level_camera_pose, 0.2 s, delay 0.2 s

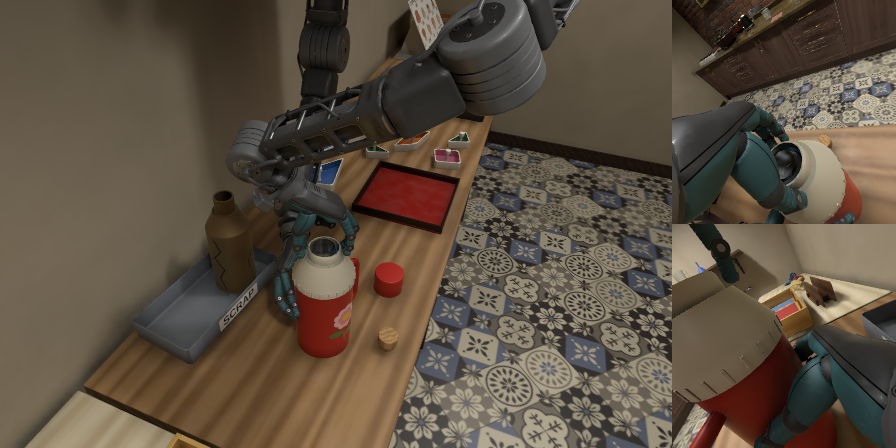R -24 695 628, 62 48 -62, -70 -1 -71, 96, tips 16 -14 122, 21 103 125, 4 100 126, -12 96 123. L -8 553 615, 0 100 -1, -98 -1 -21, 65, tips 17 -6 124, 24 -88 126, 4 -85 125, -11 -42 57. Base. Camera 802, 2 63 78, 100 -3 0
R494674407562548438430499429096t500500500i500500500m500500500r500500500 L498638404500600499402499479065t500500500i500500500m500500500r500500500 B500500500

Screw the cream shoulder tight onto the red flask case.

R494674407563548439430499428085t497547501i499465503m501479499r501494501 L498639404499600498432498427070t498502500i500499500m502496500r501502509
